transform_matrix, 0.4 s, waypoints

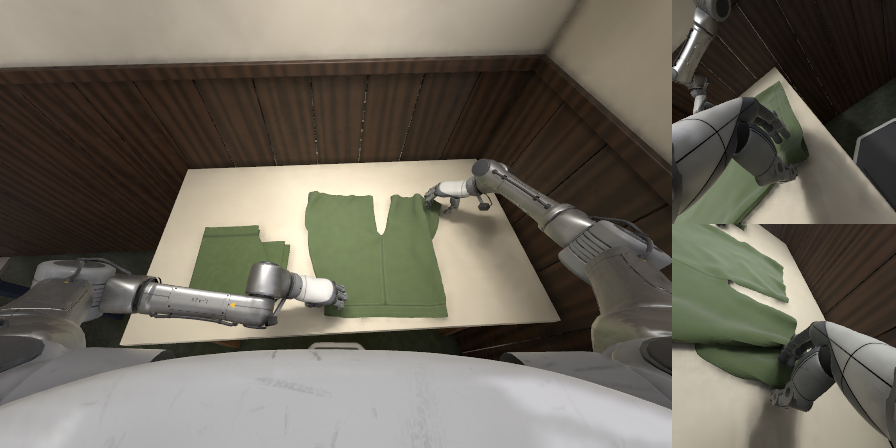R 664 -380 31, 0 0 -100, 50 87 0, 45, tips 14 20 134, 25 81 135, 7 82 135, -11 82 131. L 306 25 35, 1 -17 -99, -4 98 -17, 43, tips 14 -21 134, 25 -81 136, 7 -81 135, -12 -81 132. Base. Camera 125 -1 762, 54 0 -84, 1 -100 0
right matrix: -0.867 0.498 0.000 0.664 0.498 0.867 0.003 -0.380 0.001 0.003 -1.000 0.031; gripper: 0.045; thumb: 0.014 0.020 0.134; index: 0.025 0.081 0.135; middle: 0.007 0.082 0.135; ring: -0.011 0.082 0.131
left matrix: -0.999 -0.038 0.007 0.306 -0.039 0.985 -0.170 0.025 0.000 -0.170 -0.985 0.035; gripper: 0.043; thumb: 0.014 -0.021 0.134; index: 0.025 -0.081 0.136; middle: 0.007 -0.081 0.135; ring: -0.012 -0.081 0.132
base: 0.000 0.000 0.000

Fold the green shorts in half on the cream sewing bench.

right matrix: -0.867 0.498 0.002 0.664 0.498 0.867 0.000 -0.380 -0.002 0.001 -1.000 0.015; thumb: 0.014 0.019 0.134
left matrix: -0.999 -0.039 0.008 0.305 -0.039 0.985 -0.170 0.022 -0.002 -0.171 -0.985 0.020; gripper: 0.044; ring: -0.012 -0.082 0.132
